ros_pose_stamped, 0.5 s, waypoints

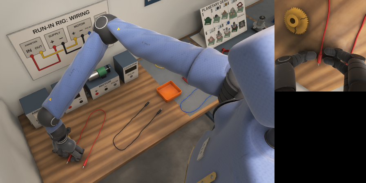R 743 -76 4, -1 6 -100, -99 -12 0, 21, tips 0 -23 159, 15 21 160, -15 21 160. Base. Camera 241 258 1142, 21 -58 -79, -95 -30 -3
pose: {position: {x: 0.7434, y: -0.0758, z: 0.0036}, orientation: {x: -0.748, y: 0.663, z: 0.021, w: 0.020}}
gripper: {position: 0.0209}
thumb: {thumb_x: 0.0000, thumb_y: -0.0227, thumb_z: 0.1590}
index: {index_x: 0.0152, index_y: 0.0207, index_z: 0.1599}
middle: {middle_x: -0.0152, middle_y: 0.0207, middle_z: 0.1599}
base: {forward: 0.0000, left: 0.0000, turn_left: 0.000}

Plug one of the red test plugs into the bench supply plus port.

pose: {position: {x: 0.7436, y: -0.0756, z: 0.0037}, orientation: {x: -0.748, y: 0.663, z: 0.021, w: 0.021}}
gripper: {position: 0.0091}
thumb: {thumb_x: 0.0000, thumb_y: -0.0154, thumb_z: 0.1587}
index: {index_x: 0.0152, index_y: 0.0157, index_z: 0.1599}
middle: {middle_x: -0.0152, middle_y: 0.0157, middle_z: 0.1599}
base: {forward: 0.0001, left: 0.0001, turn_left: 0.000}
